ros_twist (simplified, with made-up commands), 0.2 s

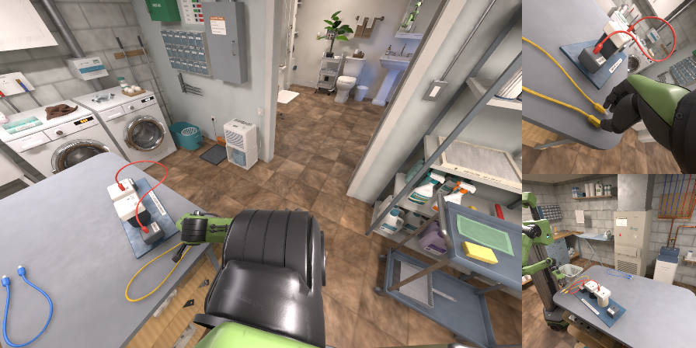R 389 -339 66, -4 -17 -98, 90 -43 4, 23, tips 15 28 125, 24 66 125, 7 66 125, -10 40 66. Base. Head -77 44. Camera 68 -81 696, 16 -70 -69, -98 -22 0

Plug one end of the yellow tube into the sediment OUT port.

twist: {linear: {x: -0.002, y: 0.004, z: -0.026}, angular: {x: 0.00, y: 0.00, z: 0.00}}
gripper: {position: 0.023}
thumb: {thumb_x: 0.000, thumb_y: 0.000, thumb_z: 0.000}
index: {index_x: 0.000, index_y: 0.000, index_z: 0.000}
middle: {middle_x: 0.000, middle_y: 0.000, middle_z: 0.000}
ring: {ring_x: 0.000, ring_y: 0.000, ring_z: 0.000}
cmd_vel: {linear: {x: 0.000, y: 0.000}, angular: {z: 0.00}}
head: {pan: 0.00, tilt: 0.00}
